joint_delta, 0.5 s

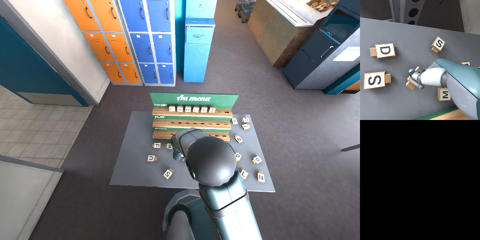R joints -93 48 107 25 -109, 72 458 33, 56 23 -80, -74 -31 -60, 0, tips 52 62 110, 21 42 63, 4 52 120. Torso joints 710. Base. Head 70 58. Camera -36 238 828, 18 50 -84, 94 -34 0

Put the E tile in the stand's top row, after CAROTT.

R539434536454617500t494503500m501498499 B500500500 E500500
